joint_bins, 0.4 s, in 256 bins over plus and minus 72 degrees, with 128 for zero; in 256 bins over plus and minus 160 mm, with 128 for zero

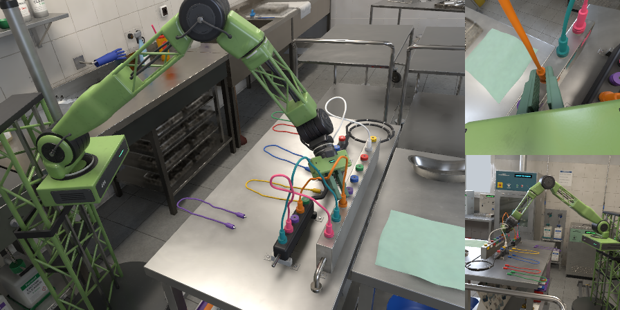R joints 4 53 94 97 -47 137, 982 -245 126, 24 -75 -61, -95 -31 0, 13. Torso joints 775. Base. Camera 790 -1072 829, -11 84 -53, 99 6 -12

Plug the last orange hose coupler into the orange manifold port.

128 126 128 129 128 126 0 128 128 128 128
